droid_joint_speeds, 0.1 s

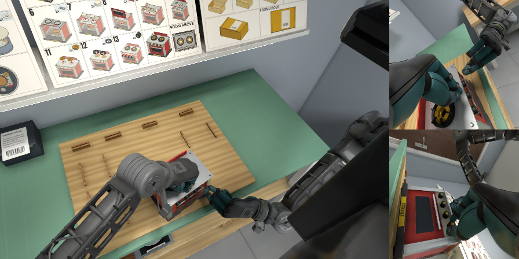R joints 35 48 -113 114 -105 -66 73, 316 -37 108, 96 24 -10, -15 82 55, 4, tips 14 32 125, 16 58 125, 7 43 68, -10 41 60. L joints 38 47 -63 126 65 -59 -17, 351 32 141, 1 -5 -100, -11 99 -5, 0, tips 16 -42 123, 23 -50 125, 7 -49 125, -10 -42 58. Torso joints 540. Base. Camera 113 222 798, 48 -39 -79, -55 -83 9

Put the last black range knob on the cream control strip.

[0.01, 0.01, 0.01, 0.01, 0.00, 0.02, -0.04, 1.00, 0.000, 0.000, 0.000, 0.000, 0.000, 0.000, 0.000, 0.000, 0.000, 0.000, 0.000, 0.000, 0.00, 0.00, 0.00, 0.00, 0.00, 0.00, 0.00, 1.00, 0.000, 0.000, 0.000, 0.000, 0.000, 0.000, 0.000, 0.000, 0.000, 0.000, 0.000, 0.000, 0.000, 0.000, 0.000, 0.00]
